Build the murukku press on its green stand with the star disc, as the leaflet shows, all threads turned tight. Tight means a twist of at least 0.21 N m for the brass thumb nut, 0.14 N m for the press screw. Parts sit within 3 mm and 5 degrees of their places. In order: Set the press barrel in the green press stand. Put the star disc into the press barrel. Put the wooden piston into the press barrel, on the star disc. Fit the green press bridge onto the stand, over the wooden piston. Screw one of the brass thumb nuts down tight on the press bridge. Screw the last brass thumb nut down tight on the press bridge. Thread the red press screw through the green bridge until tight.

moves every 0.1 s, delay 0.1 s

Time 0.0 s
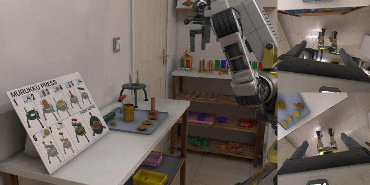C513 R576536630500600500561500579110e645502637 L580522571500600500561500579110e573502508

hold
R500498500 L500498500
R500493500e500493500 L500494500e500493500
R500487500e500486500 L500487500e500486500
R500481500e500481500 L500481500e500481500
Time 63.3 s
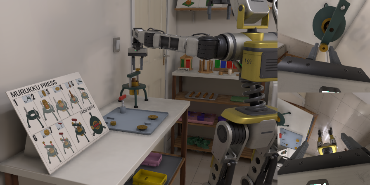C513 R615498684500600500596500528110e674464649 L500572699500600500400500501035e518522629

L500500500500444500500
L500500500500444500500
L500500500500444500500
L500500500500443500500e500497499
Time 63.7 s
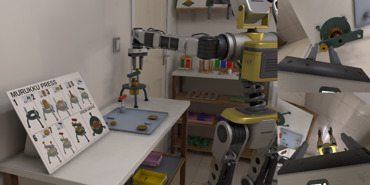C513 R615498684500600500596500528110e674464649 L500572699500600500432500427035e518522629

L500500500500443499500
L500500500500444499500
L501501500500444500500
L501500500500443500500
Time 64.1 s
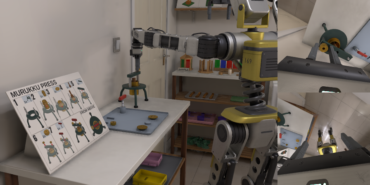C513 R615498684500600500596500528110e674463649 L500572699500600500509500400035e518521629

L500500500500443500500
L500500500500444500500
L500500500500444500500
L500500500500443499500
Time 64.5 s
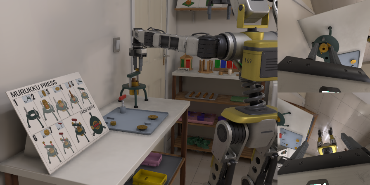C513 R615498684500600500596500528110e674463649 L500572699500600500580500440035e518521629

L500500500500448499479
L500500500500475500500
L500500500500505500500
L500500500500532500500
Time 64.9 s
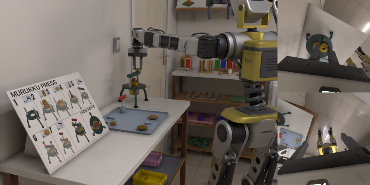C513 R615498684500600500596500528110e674463649 L500572699500600500597500474026e518521629

L500501500500549500500
L500501500500555500500
L500501500500556501500
L500501500500557501500e500497499
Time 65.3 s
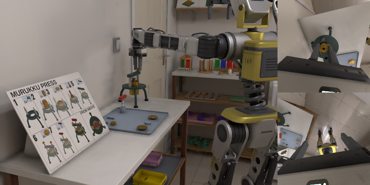C513 R615498684500600500596500528110e674463649 L500572699500600500552500415026e518522629

L500501500500557500500
L500501500500556500500
L500501500500556500500
L500501500500557500500
